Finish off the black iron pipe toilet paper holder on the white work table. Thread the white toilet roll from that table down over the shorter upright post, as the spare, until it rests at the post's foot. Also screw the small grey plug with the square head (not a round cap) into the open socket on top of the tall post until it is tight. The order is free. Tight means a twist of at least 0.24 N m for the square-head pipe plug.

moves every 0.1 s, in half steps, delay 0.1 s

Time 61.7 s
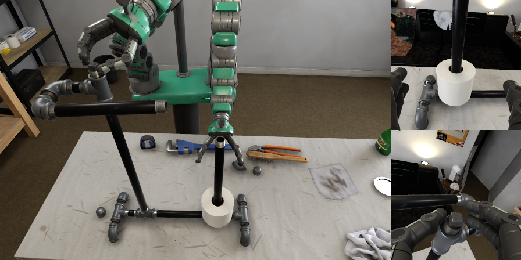C544 R448566370443534425419461543024t500479645i512519646m488520646e462575468 L517678394492538408400500509126t500575646i512426647m488426647e525593482

R498502500500480500500
R500502502500480500500
R498502500500476500500
R498500501500466500500e427532487
R495500503500458498500e407526494
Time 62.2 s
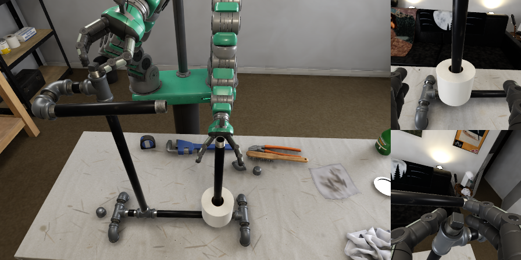C544 R448566370456534417413461529024t500479645i512520646m488520646e449584463 L517678394491538408400500509126t500575646i512426647m488426647e525593482

R491500502500456498500e396520496
R495500503500454500500e396518498
R495498503500452500500e394514497
R494500501500450500500e394512495
R494502501500450500500e397512494
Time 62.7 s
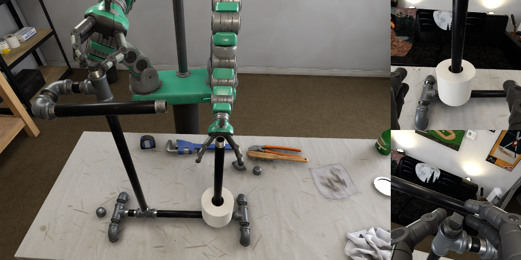C544 R448565370494534406408461491024t500479645i512520646m488520646e424590462 L517678394491538408400500509126t500575646i512426647m488426647e526593482

R496502501500450500500e399508494
R496502501500452500500e405504492
R494502499500452498500e408502490
R496502499500450498500e415498488
R494502499502450499500e421496485
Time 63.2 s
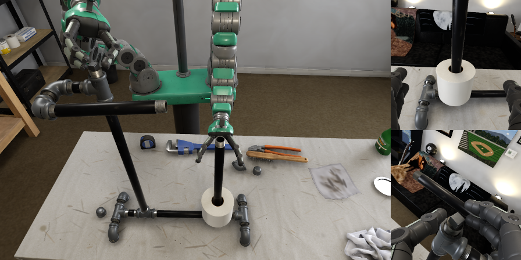C544 R448566370533535412420461455024t500479645i512520646m488521646e400591461 L517678394491538408400500509126t500575646i512426647m488426647e525593482

R496500499500450498500e432494482
R494500499500452500500t500504500i500496500m500496500e443494474
R492498498498452500500t500505500i500491500m500490500e456500461
R496498499500454498500i500496500m500496500
R497502495500456500500t500505500i500496500
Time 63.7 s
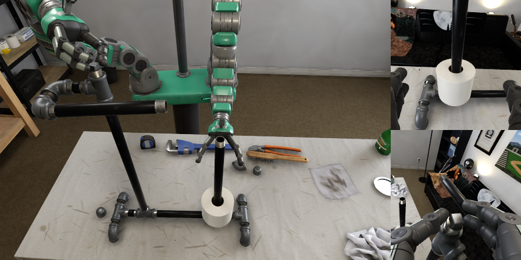C544 R447566370567534434446461426016t500482645i512515646m488516647e384590455 L517678394492538408400500509126t500575646i512426647m488426647e525593482

R500500498500464500500t500501500i500501500m500499500
R500498500500494500500t500510496i500492497m500490497
R501500502500524500500t500515493i500488495m500486495 L500500500
R503500505500540500500t500511495i500492497m500490496
R503498505500546500500t500510495i500495498m500487495e521502550 L500500500
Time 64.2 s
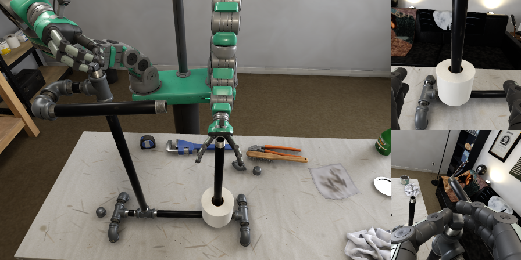C544 R447566370571535439452461421005t500488644i512506643m488515647e382589450 L517678394492538408400500509126t500575646i512426647m488426647e525593482

R503498503500548500500e533488559
R505498503500548500500t500512495i500496499m500484494e541480561
R503498503500546500500t500514494i500495499m500482493e548476559
R503498503500546500500t500516493i500494498m500480492e554470556
R504498501498546500500t500517492i500495498m500479491e560466551
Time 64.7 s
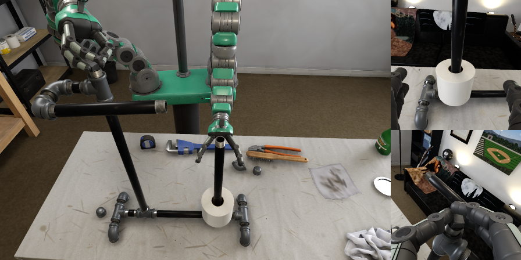C544 R448566371541535416424461447002t500489644i512501642m488515647e391586464 L517678394491538408400500509126t500575646i512426647m488426647e525593482

R504500499498548500500i500496498m500478490
R504500501500548500500t500515493i500498499m500479491
R504500501500546500500t500514494i500499500m500481492
R504500499500546500500t500512495i500500501m500482493
R505500497500548500500i500501501
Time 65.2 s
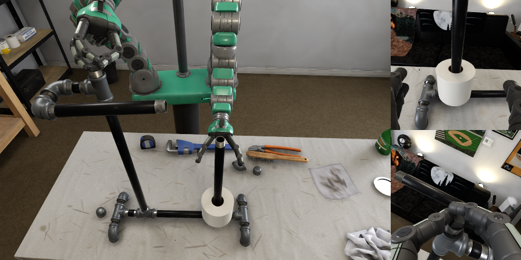C544 R448566370507534406410461479001t500489644i512499641m488515647e409577475 L517678394492538408400500509126t500575646i512426647m488426647e525593482

R505500497500548500500t500510496i500502501m500484494e613472509
R502500499500546500500t500509496m500485494e622482505
R504500499500536500500t500508497i500503501m500486495e606486505
R502500499500524500500t500507497i500503501m500487495e580488509
R502500499500516500500m500486495e567490512
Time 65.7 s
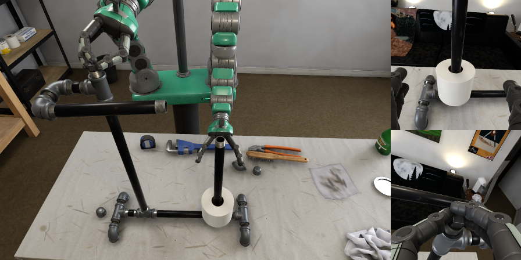C544 R448566370469535411409461516003t500488645i512502643m488514647e436571477 L516678394492538408400500509126t500575646i512426647m488426647e525593482

R501500496500514502500t500507497e572490515
R502498500500514502500e571490519
R501496504500514500500e548498505
R500498502500514500500e525508483
R502498500500514500500t500510496e521512474
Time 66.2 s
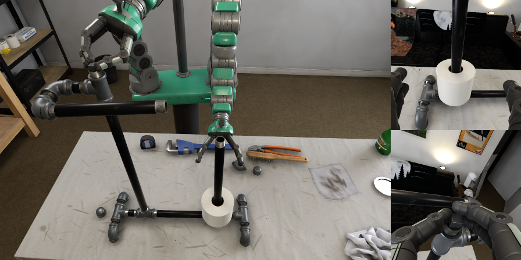C544 R448565370460535415412461526004t500487645i512503643m488513647e451569480 L517678394492538408400500509126t500575646i512426647m488426647e525593482

R502500499500516502500e530510476
R502500500500516502500
R504500501500518502500
R500500498500518500500t500508497m500488495
R502502499500516500500t500507497m500490495
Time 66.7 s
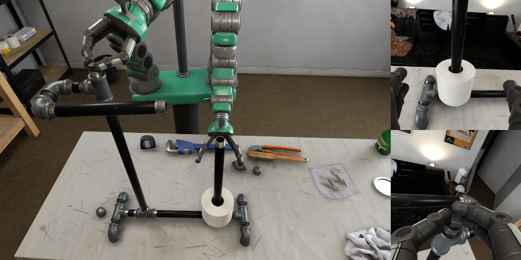C544 R448565369448535422416461539004t500487645i512503643m488513647e458572474 L517678394492538408400500509126t500575646i512426647m488426647e525593482

R500500500500506500500t500503499m500496498
R500500502500494502500t500499500m500500501
R497498503500486502500t500498500i500501500m500500501e466494523
R498500501500484500500t500498500i500503500m500501500e457498518
R498504500500482498500t500498500i500503500m500502499e449504508
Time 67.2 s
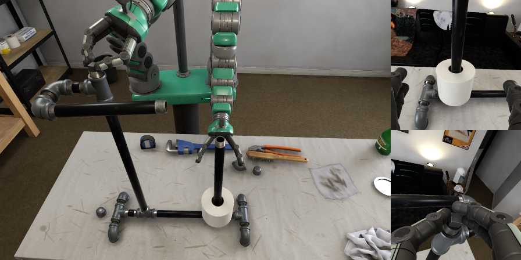C544 R448565370449534421416461538007t500485645i512504643m488515648e458572473 L517678394492538408400500509126t500575646i512426647m488426647e525593482

R500502500500480500500t500496500i500506501m500505499e435514495
R500504500500478500500t500494500i500512502m500506499e422524483 L500500500
R496504499500476498500t500496500i500512502m500504499e418524482
R498502500500474498500i500509502e421520487
R496500501502468500500t500499500i500505502e412518491
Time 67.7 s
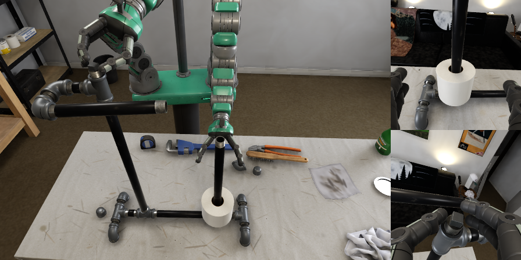C544 R448566370463534414411461523022t500479645i512516645m488520647e443576472 L517678394491538408400500509126t500575646i512426647m488426647e525593482

R496502501502460500500i500503501e398524488
R496502501500454498500e391526490
R495500503500454498500e394522495
R491500502500454500500i500501500e397516500
R495500503500454500500e403512503
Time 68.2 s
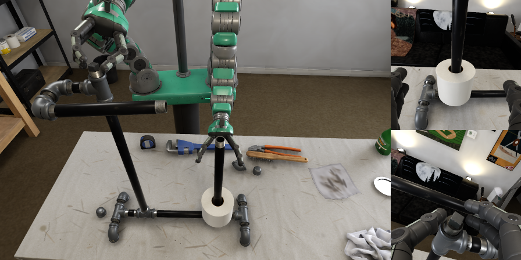C544 R448566370491535407408461495025t500479645i512520646m488521646e419581470 L517678394491538408400500509126t500575646i512426647m488426647e525593482

R496500501500452498500e409510503
R495500503500452498500e416516492
R493498502499452498500e423522479
R494500501500454500500m500499500e430520475
R496500499500454500500e440518467
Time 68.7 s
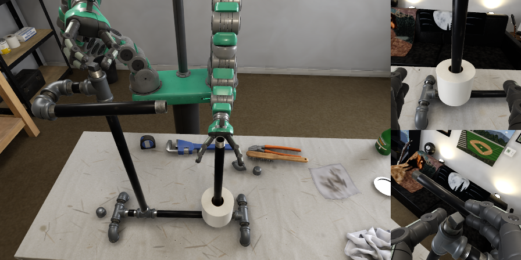C544 R448566370528535410417461459025t500479645i512520646m488521646e398584468 L517678394491538408400500509126t500575646i512426647m488426647e525593482

R496496501498454500500t500502500i500499500e447522456
R496498501499456498500t500505500i500493500m500494500
R495502497500456498500i500495500m500490500
R499504498502456500500t500505500i500495500m500495500
R497502495500458500500t500505500i500495500m500501500
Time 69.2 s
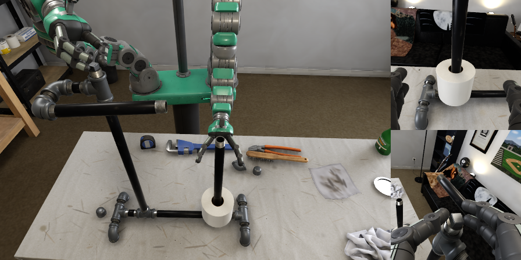C544 R447566371563534431442461428016t500483645i512516647m488516647e384590457 L517678394492538408400500509126t500575646i512426647m488426647e525593482

R500498500500484500500t500505500
R501498502500518500500t500507497i500495498m500491497
R503498503500540502500t500515492i500489495m500483494
R503498503500544502500t500517491i500489494m500482493e532488557 L500500500
R505498503500544500500t500513494i500494497m500486495
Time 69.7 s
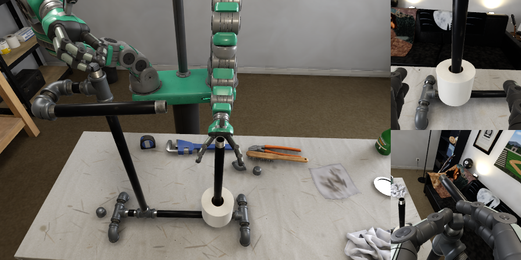C544 R447566370560535428439461431005t500488644i512506644m488515647e384590455 L517678394492538408400500509126t500575646i512426647m488426647e525593482

R503498503500544498500t500507497i500501501m500488496
R503500503500544500500 L500500500
R504500501500544500500t500506498i500504502m500488496
R506500499498544500500t500507497i500502501
R504500499498544500500
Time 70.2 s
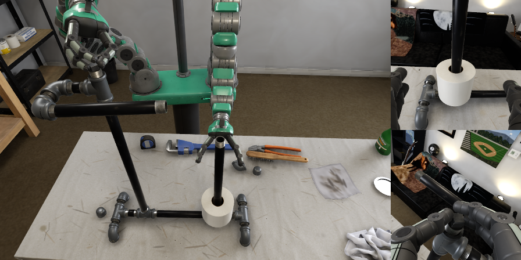C544 R448566370528535410417461459005t500488644i512505643m488515647e396584469 L517678394492538408400500509126t500575646i512426647m488426647e525593482

R504500501500544500500t500506498m500489497
R504500499500544500500i500501500
R504500499500544500500m500488496
R505502497502544500500t500509496i500499499m500488495
R505502497502544500500t500510495i500498499m500487494
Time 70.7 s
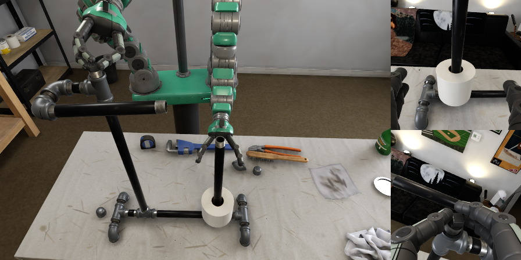C544 R448566370495534406408461490006t500488645i512506644m488515647e415575476 L517678394492538408400500509126t500575646i512426647m488426647e525593482

R502502499500544500500t500511495i500497499m500485494e622476513
R502500499500534500500t500509496i500498500m500486495e607486509
R502500500500522500500t500512495i500497499m500484494
R500496502500516500500t500514494i500496499m500482493e561494511
R500494502498514501500t500515493i500496498e550498504
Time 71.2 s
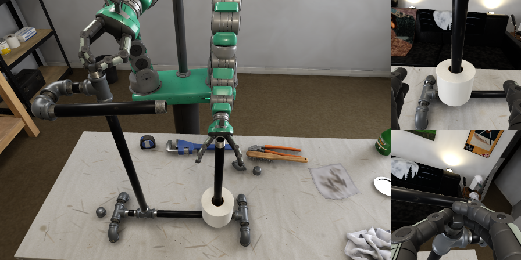C544 R448566370467535412410461519004t500488644i512503643m488515647e441569479 L517678394492538408400500509126t500575646i512426647m488426647e525593482

R500498500500512502500t500514493i500498499m500484493e546502499
R500496500500512500500t500514494e540502495
R502498500500512500500t500513495i500501501m500485494e535502490
R502500500500514502500t500507497m500492497e529508482
R502502500501514502500t500501500i500500499m500501500e524516471
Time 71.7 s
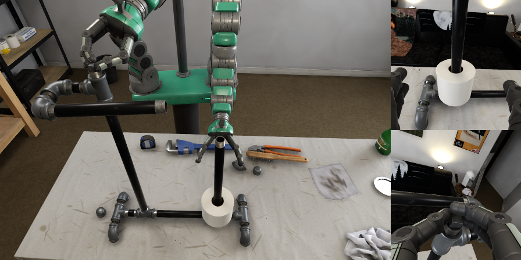C544 R448565370456534417413462530003t500487645i512501642m488513647e452570478 L517678394491538408400500509126t500575646i512426647m488426647e525593482

R500500500500516500500t500500499i500500499e526514467
R502500499500516500500t500499500i500502500m500502500e537510474
R502502499500518502500t500499499i500503501m500502500e541512475
R504504499501516502500t500498500i500504501m500503500e538518470
Rt500493500i500512503m500505500e523516475
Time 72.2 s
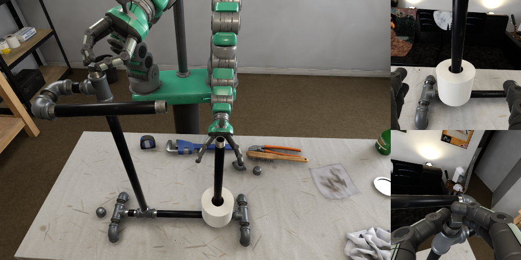C544 R448565370445534424418461541008t500485645i512502642m488516647e459572472 L517678394492538408400500509126t500575646i512426647m488426647e525593482

R500504500500506500500i500514503m500504499
Rt500496500i500513503
Ri500508502
R500500498500498500500i500505502
R500498498500492500500e474518488
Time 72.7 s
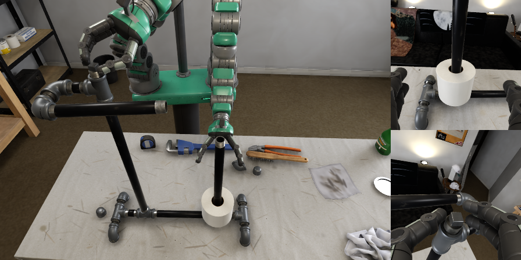C544 R448566370443535426419461544024t500479645i512518646m488521646e462575468 L517678394492538408400500509126t500575646i512426647m488426647e525593482

R498500500500486500500e450534478
R496502499500480500500
R496500501500480500500i500501500
R496500501500478500500
R498502501500470500500e434536484
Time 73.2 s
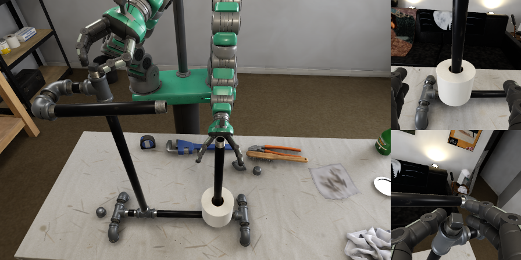C544 R448566369454534418414461533025t500479645i512520647m488521646e452582464 L517678394491538408400500509126t500575646i512426647m488426647e526593482

R493500502500462500500e412532489
R494502501502454500500e399526494
R493500502502452500500e392520497
R495498503500450500500e391516499
R494502501500450500500e392516497
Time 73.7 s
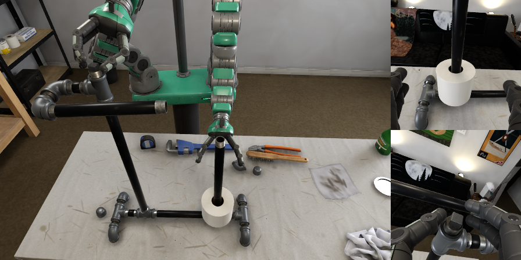C544 R448566370485535407408461501025t500479645i512520647m488521646e431589462 L517678394491538408400500509126t500575646i512426647m488426647e526593482

R495502503500450498500e395514493
R496502501500450498500e399512490
R496500501500450500500e405512485
R492502500500450500500e407508486
R494500501500450500500e411502487
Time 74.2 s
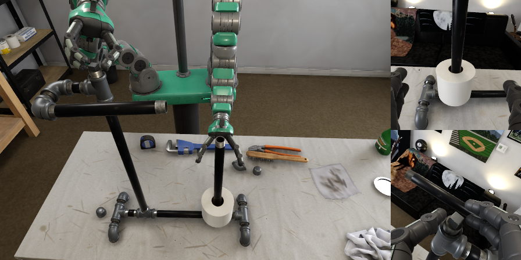C544 R447566370524535409416461463025t500479645i512520647m488521646e406592460 L517678394491538408400500509126t500575646i512426647m488426647e526593482

R494500501500450498500e417496486
R498502500500450498500e428492485
R496498499500450498500t500502500i500498500m500498500e439490481
R494498499500450500500t500507500i500495500m500493500e452494468
R496498499498452500500t500510500m500490500e467494459
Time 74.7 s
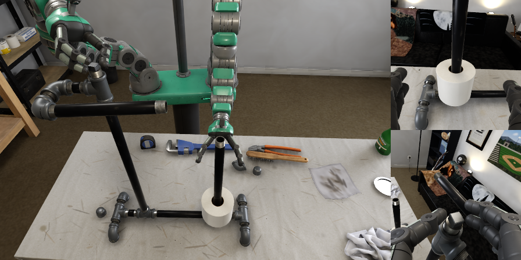C544 R447566370560535428439461430023t500480645i512519647m488520646e386590456 L517678394492538408400500509126t500575646i512426647m488426647e526593482

R497502497500458500500t500504500i500495500m500495500
R497500497500462500500t500498500i500495500
R497500497500472500500i500495500m500500499
R500500500500496500500t500508497i500496498m500494498
R504500501500520500500t500519492i500490495m500487495
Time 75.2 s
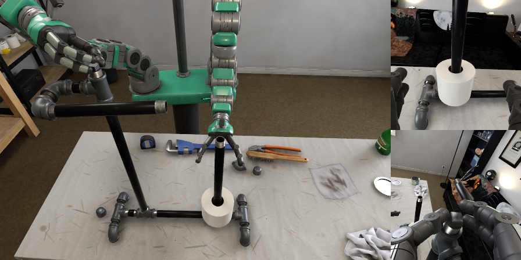C544 R446566370580534451464461415015t500482646i512513647m488515647e382587449 L517678394492538408400500509126t500575646i512426647m488426647e525593482

R503500503500534500500t500524489i500487493m500482493
R503500503500540500500t500523488i500487494m500480491e509510539 L500500502
R503498503500546500500t500523488i500491496m500478490
R503496503500548500500t500521489i500497499
R503496503498548500500t500519490
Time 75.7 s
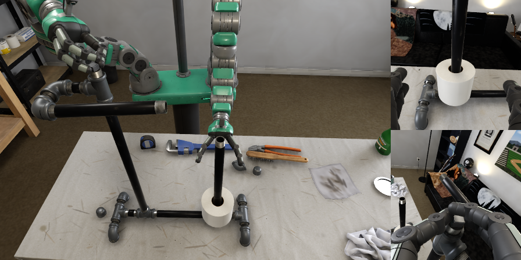C544 R447566370560535428439461431000t500489644i512498640m488515647e384589456 L517678394492538408400500509126t500575646i512426647m488426647e525593482

R504498501498548500500t500517492i500501501m500480492
R504498501500548500500t500516493i500502501 L502500500
R502498500500548500500t500513494i500503502m500483493
R504498499500548500500t500511495i500505502m500485494
R504500499500548500500t500506498i500508504m500489496
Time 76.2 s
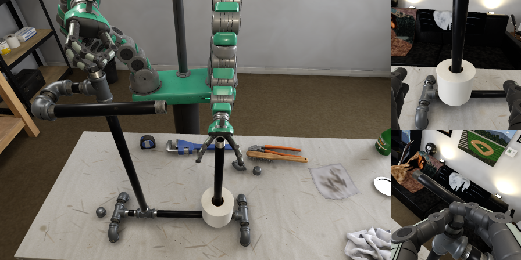C544 R448566370525535410416461462002t500489644i512501641m488514647e397582470 L517678394492538408400500509126t500575646i512426647m488426647e526593482

R502500499500548500500t500504499i500508503m500491497
R502500499500546500500
R505500497500546500500m500492497
R505500495500548500500e617474510
R505500497500546500500e624482505
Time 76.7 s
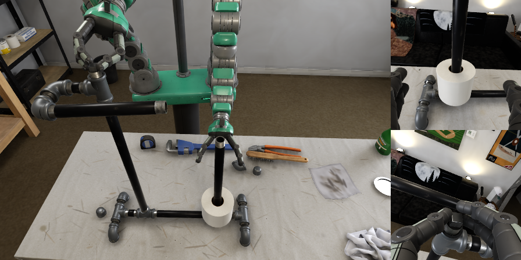C544 R448566370490535407408461495007t500487645i512509645m488514647e419573477 L517678394492538408400500509126t500575646i512426647m488426647e525593482

R504502499500534500500t500507497e599488505
R504500499500520502500t500509496i500498499m500491497e572492509
R501500496500514502500t500507497i500499500m500492497e563492511
R501500496500514502500e572492515 L500500500
R501498502500514500500e573492520
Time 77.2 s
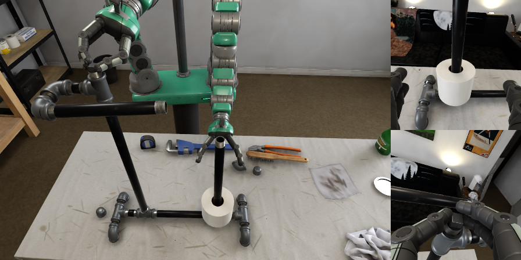C544 R448566369466535413410461519007t500487645i512508644m488514647e442570479 L517678394492538408400500509126t500575646i512426647m488426647e525593482

R499496506500512500500m500490497e546496505
R500498502500512500500t500509496i500498499m500489496e522508485
R500500498500514502500t500512495i500497499m500489496e517514471
R502502499500516502500t500515493i500496498m500489495e527512474
R502500500500516500500t500512495i500498499m500490496e532510477
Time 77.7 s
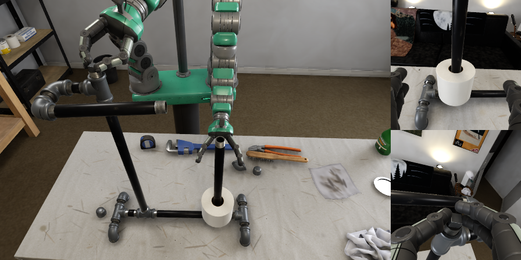C544 R448566369455535417413461530006t500487645i512506644m488513647e452570478 L517678394492538408400500509126t500575646i512426647m488426647e525593482

R500500500500518500500t500513495m500488495e533512473
R500500498500518502500t500510496i500501501m500489496
R500500498500516502500t500512495i500499500m500488495
R500500500t500507497m500493497
R500500502500498500500t500501500i500500499m500499500
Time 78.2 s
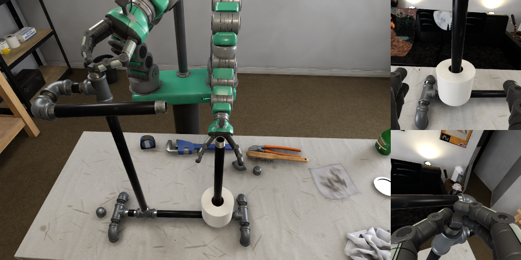C544 R448566369446535424418461541005t500487645i512505644m488514647e460573471 L517678394492538408400500509126t500575646i512426647m488426647e525593482

R497498503498490500500t500499500i500501500m500501500
R496500501498484500500t500498500i500503500m500501500e458498519
R496502499500482500500t500498499i500503500m500502499e447504508
R500504500502480500500t500498499i500504500m500503499e435514495
R500502500502478500500t500494500i500509502m500505500e424524484
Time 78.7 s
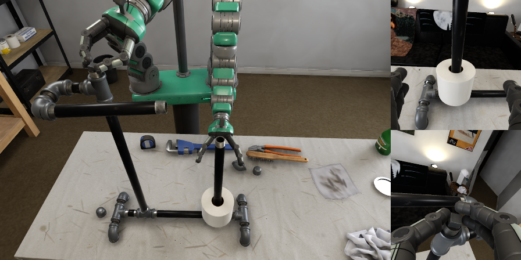C544 R448565369453534419414461533010t500484645i512507643m488516646e454573473 L517678394491538408400500509126t500575646i512426647m488426647e526593482

R498502500500476500500t500495500i500510502e416526482
R498502501500474500500i500509503e421522487
R498502501500468498500t500499500i500506502e412520491
R496504501502460499500e398524490
R495502503500456500500i500502501e393526491
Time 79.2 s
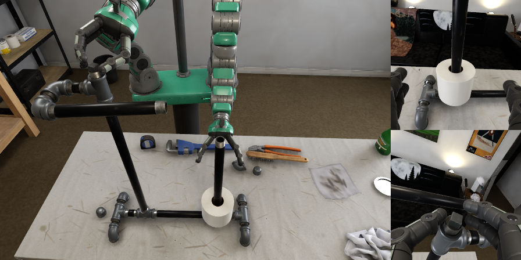C544 R448566369469534411409461516023t500479645i512518646m488520647e435578470 L517678394491538408400500509126t500575646i512426647m488426647e526593482

R495500503500454500500e394522497
R496500501500452500500e397514500
R497500503500452500500i500501500e403512501
R498502501500452498500e409510501
R496502501500454498500e415514494
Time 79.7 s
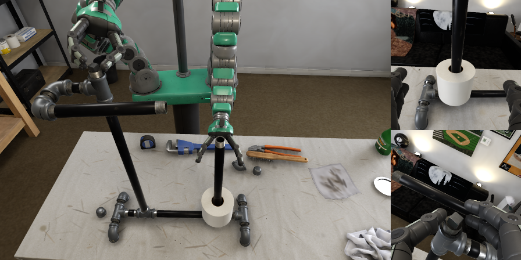C544 R448566370508534406411460478024t500479645i512520647m488520647e410582469 L517678394491538408400500509126t500575646i512426647m488426647e526593482

R496500501500454498500e424520482
R496500501500454500500e429520477
R496500501500454500500e436520468
R496496501498454500500i500499500m500499500e444522458
R496498499500454498500t500506500i500495500m500495500
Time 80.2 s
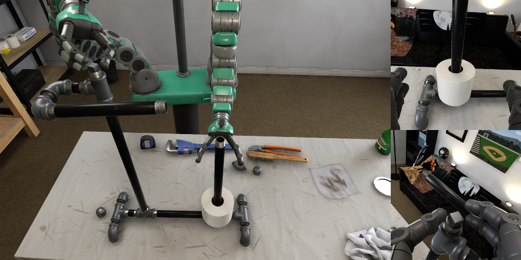C544 R447566370544535417427461445024t500479645i512520647m488520647e392586465 L517678394491538408400500509126t500575646i512426647m488426647e526593482

R495502497500456498500t500509500
R499504498500456500500t500504500i500495500m500495500
R497502497500458500500t500504500i500495500m500494500
R498500500500482500500t500499500i500495500m500500499
R501498502500514500500t500508497i500495498m500494498
